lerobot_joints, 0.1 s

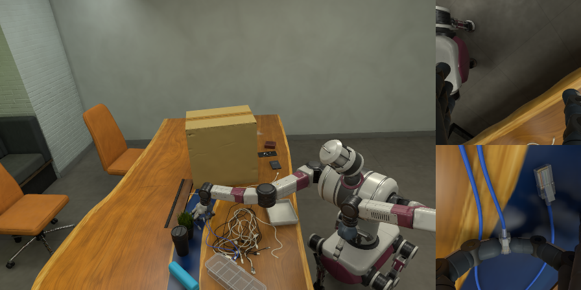R joints 127 2 -89 57 -94 76 145, 743 -592 762, 6 -22 -97, 91 -39 15, 7, tips 0 -16 128, 23 86 142, 0 8 130, -23 87 141. L joints 170 37 70 130 122 76 83, 479 120 892, 0 0 -100, 100 0 0, 126, tips 0 76 145, 23 -74 147, 0 -74 147, -23 -74 147. Torso joints 21. Camera 1423 537 1915, -53 -71 -46, -77 63 -8
{"right_j1.pos": 126.5, "right_j2.pos": 2.0, "right_j3.pos": -88.5, "right_j4.pos": 57.4, "right_j5.pos": -94.4, "right_j6.pos": 76.2, "right_j7.pos": 145.3, "right_grip.pos": 6, "right_thumb_x.pos": 0.0, "right_thumb_y.pos": -16.3, "right_thumb_z.pos": 127.8, "right_index_x.pos": 23.0, "right_index_y.pos": 86.1, "right_index_z.pos": 141.8, "right_middle_x.pos": 0.0, "right_middle_y.pos": 8.4, "right_middle_z.pos": 129.8, "right_ring_x.pos": -23.0, "right_ring_y.pos": 87.4, "right_ring_z.pos": 140.7, "left_j1.pos": 169.8, "left_j2.pos": 37.2, "left_j3.pos": 70.3, "left_j4.pos": 130.4, "left_j5.pos": 122.1, "left_j6.pos": 75.9, "left_j7.pos": 83.2, "left_grip.pos": 100, "left_thumb_x.pos": 0.0, "left_thumb_y.pos": 75.7, "left_thumb_z.pos": 144.9, "left_index_x.pos": 23.0, "left_index_y.pos": -74.1, "left_index_z.pos": 146.5, "left_middle_x.pos": 0.0, "left_middle_y.pos": -74.1, "left_middle_z.pos": 146.5, "left_ring_x.pos": -23.0, "left_ring_y.pos": -74.1, "left_ring_z.pos": 146.5, "t1.pos": 21.5}

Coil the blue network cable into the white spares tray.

{"right_j1.pos": 122.6, "right_j2.pos": 2.2, "right_j3.pos": -95.2, "right_j4.pos": 57.4, "right_j5.pos": -87.4, "right_j6.pos": 79.8, "right_j7.pos": 145.2, "right_grip.pos": 0, "right_thumb_x.pos": 0.0, "right_thumb_y.pos": -7.8, "right_thumb_z.pos": 123.7, "right_index_x.pos": 23.0, "right_index_y.pos": 86.1, "right_index_z.pos": 140.8, "right_middle_x.pos": 0.0, "right_middle_y.pos": -4.4, "right_middle_z.pos": 121.7, "right_ring_x.pos": -23.0, "right_ring_y.pos": 83.4, "right_ring_z.pos": 142.7, "left_j1.pos": 169.7, "left_j2.pos": 37.0, "left_j3.pos": 70.3, "left_j4.pos": 130.3, "left_j5.pos": 122.1, "left_j6.pos": 75.9, "left_j7.pos": 83.2, "left_grip.pos": 100, "left_thumb_x.pos": 0.0, "left_thumb_y.pos": 75.7, "left_thumb_z.pos": 144.9, "left_index_x.pos": 23.0, "left_index_y.pos": -74.1, "left_index_z.pos": 146.5, "left_middle_x.pos": 0.0, "left_middle_y.pos": -74.1, "left_middle_z.pos": 146.5, "left_ring_x.pos": -23.0, "left_ring_y.pos": -74.1, "left_ring_z.pos": 146.5, "t1.pos": 21.5}
